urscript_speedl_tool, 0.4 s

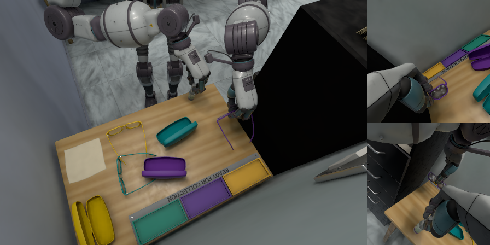R 83 638 473, 0 100 -1, 63 -1 -78, 5, tips 21 42 152, 33 65 153, 9 71 154. L 215 606 336, 0 100 1, -42 -1 91, 0, tips 21 -47 152, 33 -64 155, 9 -65 154. Base. Camera 743, 6 90 43, 100 -6 0

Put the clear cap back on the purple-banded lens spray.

speedl(in_tool([0.000, 0.001, 0.003, 0.00, 0.00, 0.00]), a=5) # right
rq_move(238) # right
set_thumb([-0.005, -0.048, 0.015]) # right
set_index([0.002, 0.023, 0.007]) # right
set_middle([0.001, 0.028, 0.012]) # right
speedl(in_tool([0.000, 0.000, 0.000, 0.00, 0.00, 0.00]), a=5) # left
rq_move(255) # left
set_thumb([0.000, 0.000, 0.000]) # left
set_index([0.000, 0.000, 0.000]) # left
set_middle([0.000, 0.000, 0.000]) # left
set_base([0.000, 0.000, 0.000])
